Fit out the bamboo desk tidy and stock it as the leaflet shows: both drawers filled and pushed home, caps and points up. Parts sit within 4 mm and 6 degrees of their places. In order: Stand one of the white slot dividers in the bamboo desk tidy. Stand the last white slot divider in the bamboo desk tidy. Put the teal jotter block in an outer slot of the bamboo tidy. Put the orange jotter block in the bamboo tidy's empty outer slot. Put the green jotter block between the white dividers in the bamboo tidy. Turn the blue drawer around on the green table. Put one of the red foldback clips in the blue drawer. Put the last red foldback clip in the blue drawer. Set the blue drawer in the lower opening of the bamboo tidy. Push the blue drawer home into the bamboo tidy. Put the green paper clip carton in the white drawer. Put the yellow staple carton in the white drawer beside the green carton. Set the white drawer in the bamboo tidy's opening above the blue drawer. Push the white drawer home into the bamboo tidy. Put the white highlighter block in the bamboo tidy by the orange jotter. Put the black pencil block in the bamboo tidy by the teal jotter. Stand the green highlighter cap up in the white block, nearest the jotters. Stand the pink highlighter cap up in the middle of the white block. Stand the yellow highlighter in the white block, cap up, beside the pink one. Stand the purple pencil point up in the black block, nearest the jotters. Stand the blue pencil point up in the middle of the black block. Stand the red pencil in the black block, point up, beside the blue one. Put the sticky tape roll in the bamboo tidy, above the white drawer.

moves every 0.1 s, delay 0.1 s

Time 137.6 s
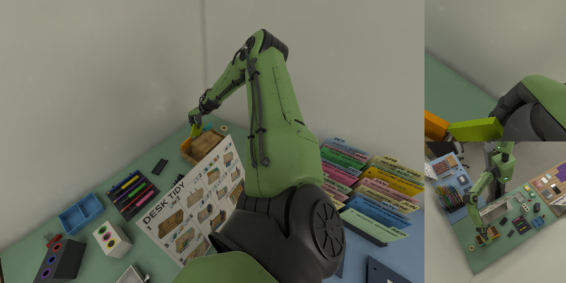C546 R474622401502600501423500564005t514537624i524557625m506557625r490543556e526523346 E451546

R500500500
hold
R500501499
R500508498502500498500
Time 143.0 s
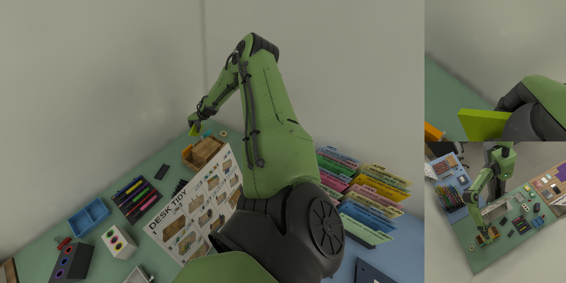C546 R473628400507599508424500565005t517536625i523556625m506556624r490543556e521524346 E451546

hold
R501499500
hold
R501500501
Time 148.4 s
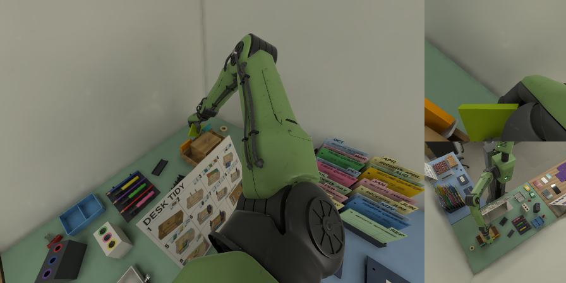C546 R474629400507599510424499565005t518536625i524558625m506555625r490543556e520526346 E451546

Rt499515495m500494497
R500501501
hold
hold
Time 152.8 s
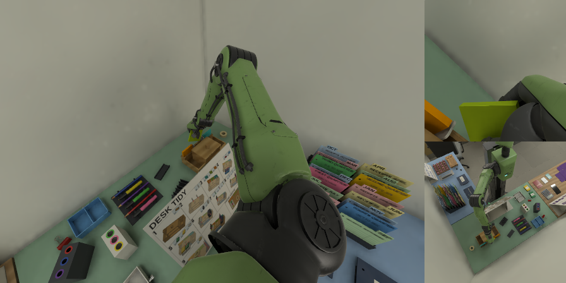C546 R473639400516597519425499566005t520536624i524558626m506554624r490543556e510530347 E451546

hold
hold
R500502500
R500506500e501506500
R500508500501500501500e502509500
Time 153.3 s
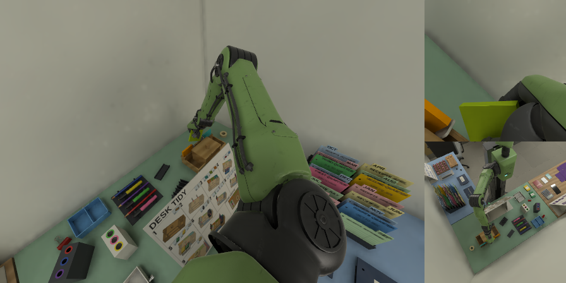C546 R473639400516597519425499566005t520536624i524558626m506554624r490543556e510530347 E451546

R500506500
R500501500500500500500
hold
hold
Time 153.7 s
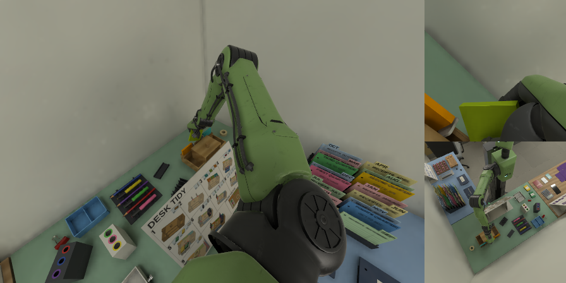C546 R473638400515597520425498566005t520536624i524558626m506554624r490543556e511530347 E451546

hold
hold
R500504500t499514495e500503500
R500510499e500510500
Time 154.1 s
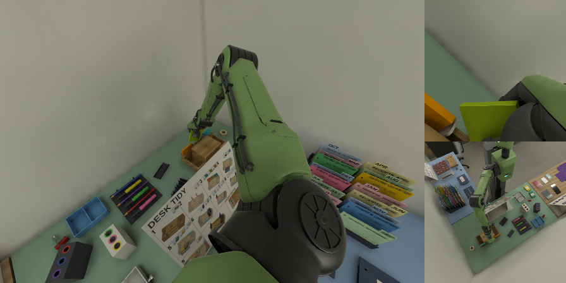C546 R473638400515597520425498566005t520536624i524558626m506554624r490543556e511530347 E451546

R500516500e500516500
R500517500e500518500
R500515498e500514500
hold
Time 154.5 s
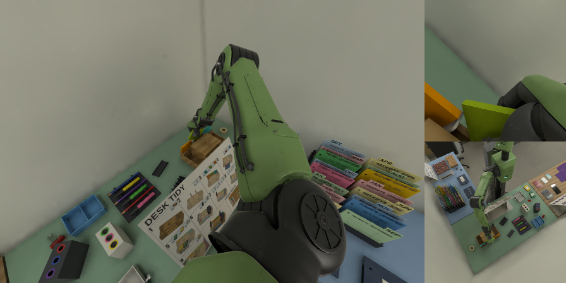C546 R473637401514597521425497566004t520536624i524557625m506554624r490543554e511529347 E451546

Rt496515495m500497499
hold
hold
hold
R499506498e495500501
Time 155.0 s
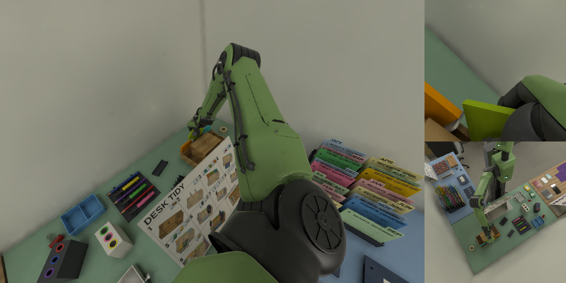C546 R473636402514597520425497566004t520536624i524557625m506554624r490543554e512529348 E451546

R499499497e495492501
R499489498e496485500
R499481498e498480500
R500479499t497511496i499495498m500497498e498480500
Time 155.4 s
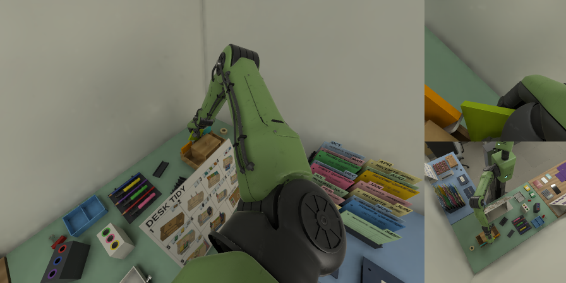C546 R473638400515597519425499566005t519536624i524558625m506555625r490543555e512529347 E451546

R502485499e499485500
hold
Rt497510497
hold
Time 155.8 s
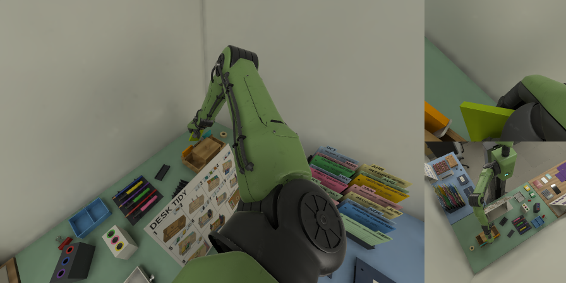C546 R473639400516597520425498566005t519536624i524558625m506555624r490543555e511530347 E451546

hold
hold
R499496500e499497500
R499490500e499490500
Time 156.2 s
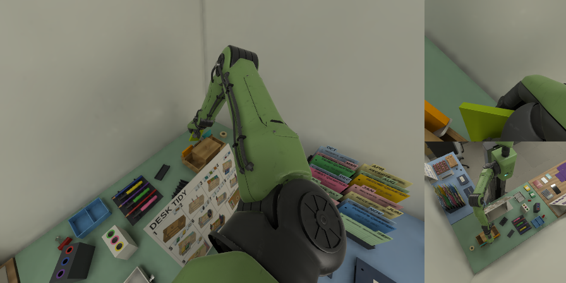C546 R474639400516597520425498566005t519536625i524558625m506555624r490543555e511530347 E451546

R499482500t498511497e500482500
R499476499e501478500
R500476499e501477500
R500481499e499481500
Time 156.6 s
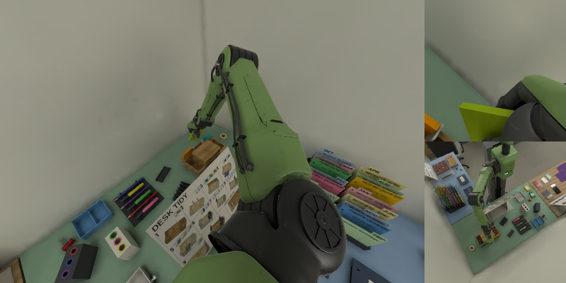C546 R473638400515597520425498566005t519536625i524558625m506555624r490543556e511530347 E451546

R500490500e498489500
hold
hold
Rt499511496
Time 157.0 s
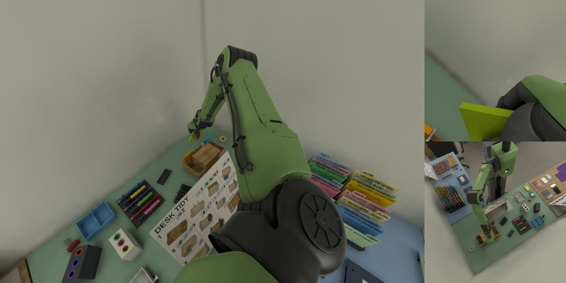C546 R473639400516597520425499566005t519536625i524558625m506555624r490543556e511530347 E451546

hold
hold
R506498503501499499500
R516495507502498498500
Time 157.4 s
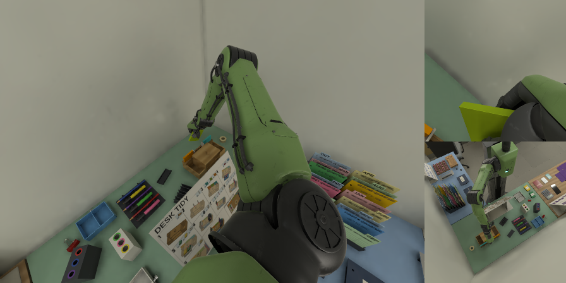C546 R473639400516597520425499566005t519536625i524558625m506555624r490543556e511530347 E451546

R531494511503496497500
R545496514503494495500
R552499514504493494500
R553502512505492494500
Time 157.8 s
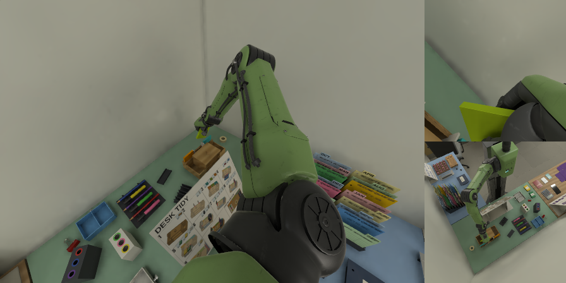C546 R486637405519595525421500562005t519536625i524558625m506555624r490543556e525530348 E451546

R552506509505492493500
R551509506506492493500
R550511503506493494500
R548513501506493494500
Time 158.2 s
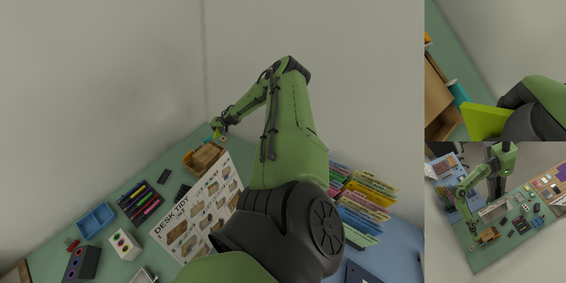C546 R509639410524591535414503552005t519536625i524558625m506555624r490543556e547537345 E451546

R545516498506493493500
R542519496507493493500
R538521493507493494500
R533523491507493495500t500511497
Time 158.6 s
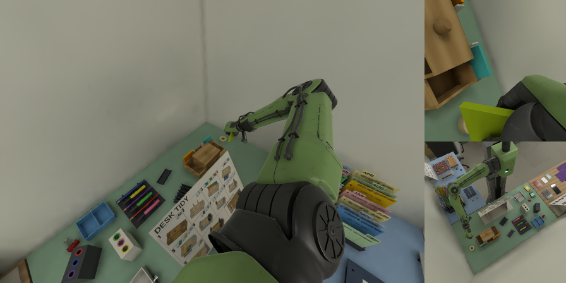C546 R530645410528584546410507543005t519536625i524558625m506555624r490543556e566549337 E451546

R527525489507493495500
R522528487507493495500
R514530485507493495500
R508532484507493495500t500512495m500496498
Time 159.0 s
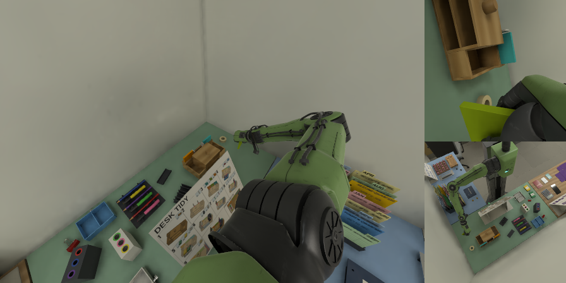C546 R541655406529578556407509535005t520537625i524558625m506555624r490543556e578566325 E451546

R502529486506494496500
R498521490504496497500i499494498m500495498
R497511494502498498500t499512496
R498504498501499499500t499513496
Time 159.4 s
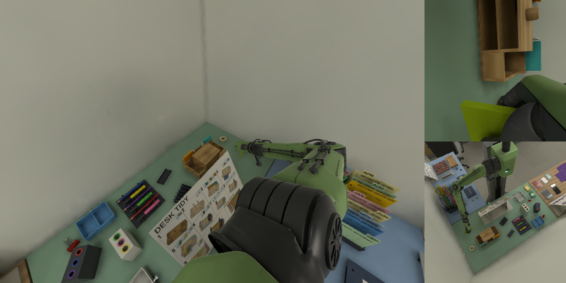C546 R544668400528570566405513527005t520537624i524558625m506555624r490543556e581583315 E451546

Ri498493498
hold
hold
hold
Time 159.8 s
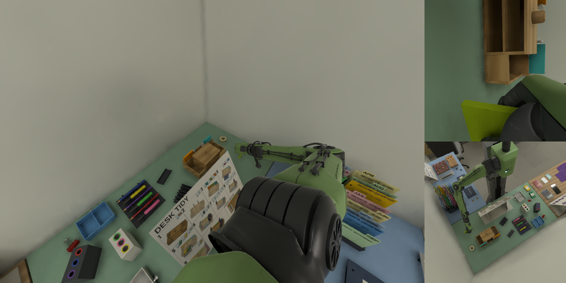C546 R544670400528569567404513526005t520537624i523558626m506555624r490543556e581585314 E451546

R500489499497499500500t499514495i499492497
R500482500495498499500
R499487500496499499500
hold
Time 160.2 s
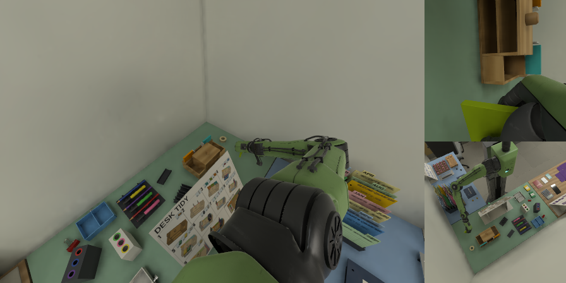C546 R544666400527571564404515524004t520537624i524558625m506555624r490543556e581577317 E451546

hold
hold
hold
hold
R500505500e500504501
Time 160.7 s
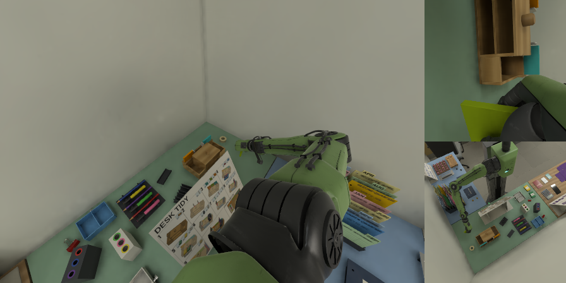C546 R544665399527572563404515524004t520537624i524558625m506555624r490543556e581575319 E451546

R500513500e500512501
R500520500e500521499
R500524500e500526497
R500525500e500526497
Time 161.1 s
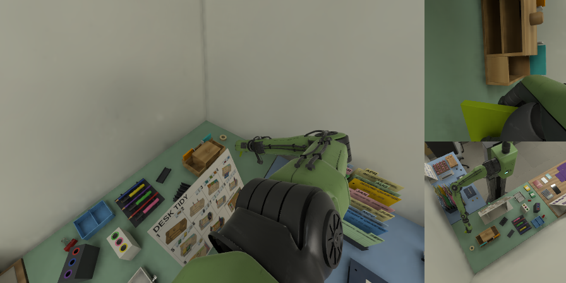C546 R544665399528572563404515524004t520537624i524558625m506555624r490543556e581577319 E451546

R499521501e500521501
R499513501e499511504
hold
hold
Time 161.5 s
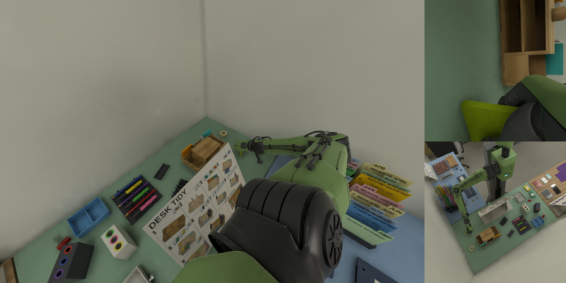C546 R544664400527572563404515524004t520537624i524558625m506555624r490543556e581575319 E451546

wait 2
Rt499513495i499494498
Rt499506498i500497499m500498499
Rt500499500i500501500m500501500
Rt500498500i500502500m500502500
Rt500497500i500503500m500503500
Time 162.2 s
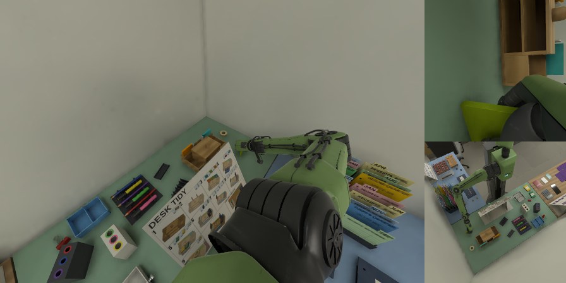C546 R544664400527572563404515524007t520535625i524559625m506555624r490543556e581575319 E451546

Rt500497500i500504500m500504500
Rt498495500i500505500m500506501r500499502
Rt497496500i500503500m500506501r500497507
Rt496497500r500498507
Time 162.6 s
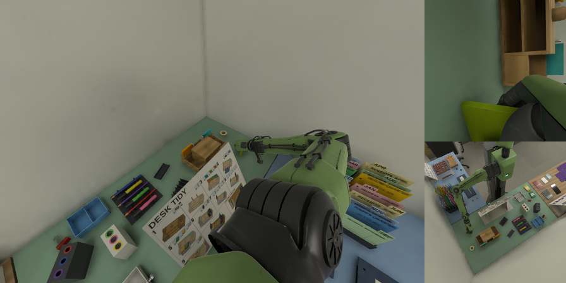C546 R544664400527573563404515524016t520531625i524564625m506561624r490543556e581575319 E451546

Rt497499500r500497509
Rt498500500r500499511
Rm500501500r500500510
Rt499500500r500501510
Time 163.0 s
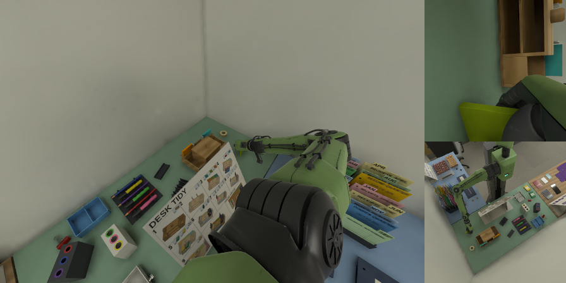C546 R543664400527572563404515524020t516529624i524564625m506564625r490539564e581575320 E451546

hold
Rr500501507
Rr500501505
hold
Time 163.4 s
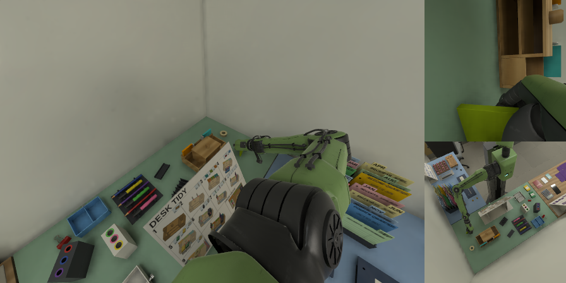C546 R543663400527572564404515524020t515529624i524564625m506564625r490540567e581575320 E451546

R505505501
R505500501r500501504e501497498
R505495500e501492498
R503493500e501491499
Rr500500498
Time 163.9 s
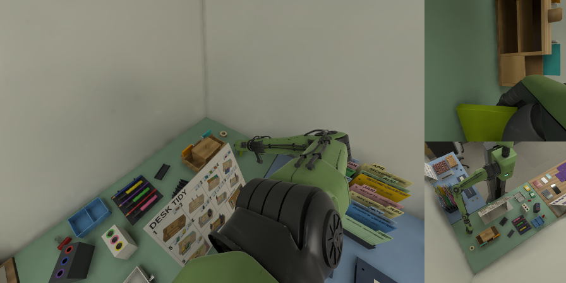C546 R544664400527572563404515524020t515529624i524564625m506564625r490540570e581574319 E451546

Rr500499496
Rr500499496
Rr500500497
hold
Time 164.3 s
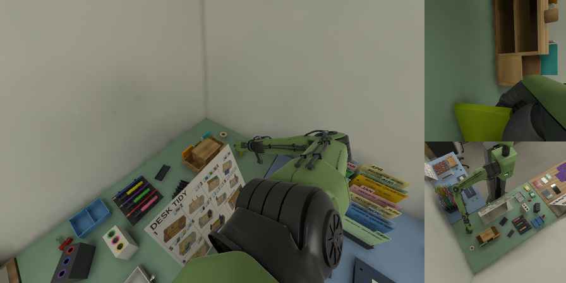C546 R544664400528572563404515524020t515529624i524564625m506564625r490540568e581575319 E451546

hold
hold
hold
hold
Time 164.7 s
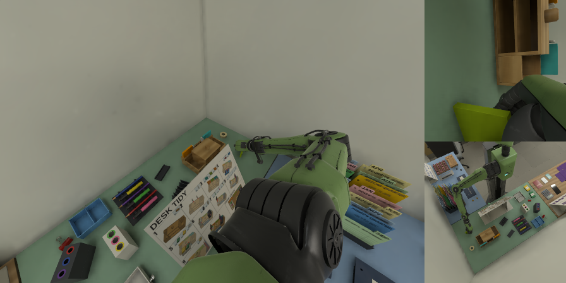C546 R544664400527572563404515524020t515529624i524564625m506564625r490541566e581575319 E451546

hold
hold
hold
hold
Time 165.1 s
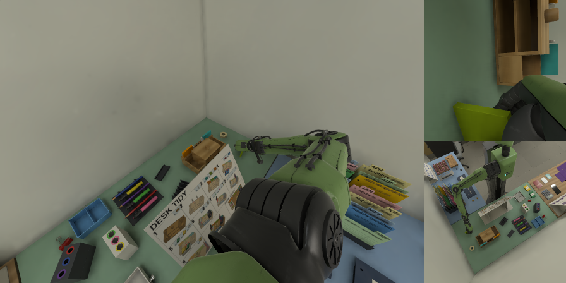C546 R544665399527572563404515524020t515529624i524564625m506564625r490541566e581575319 E451546

hold
hold
hold
hold
